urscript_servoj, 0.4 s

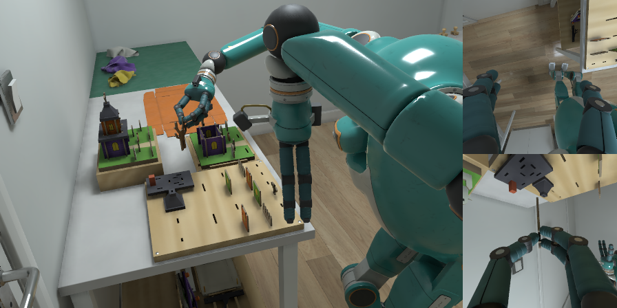R joints 79 87 -63 101 -26 36 18, 561 -186 178, 33 85 -42, -93 37 2, 0, tips 0 -10 145, 12 8 146, -12 7 147. L joints 91 101 -34 127 -57 107 -32, 329 308 272, 0 0 -100, 0 -100 0, 126, tips 0 75 145, 12 -74 147, -12 -74 147. Torso joints 426. Base. Camera 392 857 631, 4 -88 -48, -100 -1 -7
servoj([1.3709, 1.5125, -1.1051, 1.7580, -0.4479, 0.6345, 0.3203]) # right
rq_move(255) # right
set_thumb([0.000, -0.010, 0.145]) # right
set_index([0.012, 0.008, 0.146]) # right
set_middle([-0.012, 0.007, 0.147]) # right
servoj([1.5963, 1.7582, -0.5978, 2.2083, -1.0018, 1.8667, -0.5535]) # left
rq_move(0) # left
set_thumb([0.000, 0.075, 0.145]) # left
set_index([0.012, -0.074, 0.147]) # left
set_middle([-0.012, -0.074, 0.147]) # left
set_torso([0.426])
set_base([0.000, 0.000, 0.0000])

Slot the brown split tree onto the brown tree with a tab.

servoj([1.2165, 1.7848, -1.0404, 1.9061, -0.2937, 0.4497, 0.3045]) # right
set_thumb([0.000, -0.003, 0.143]) # right
set_index([0.012, 0.004, 0.145]) # right
set_middle([-0.012, 0.003, 0.145]) # right
servoj([1.5971, 1.7572, -0.5979, 2.2086, -1.0025, 1.8679, -0.5526]) # left
set_base([0.000, 0.000, -0.0001])
